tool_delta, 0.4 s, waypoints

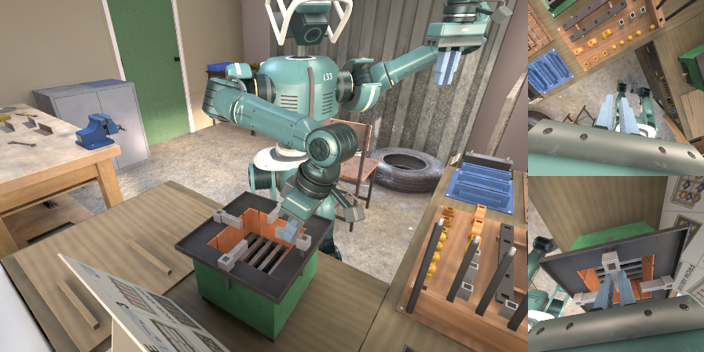R 46 363 436, -26 95 16, -54 0 -84, 11. L 431 124 709, 1 100 1, -98 1 -19, 13. Base. Camera 574, -1 48 88, 100 2 0

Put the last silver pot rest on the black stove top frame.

R504500513500500500489 L500500500500500500500 B500500500
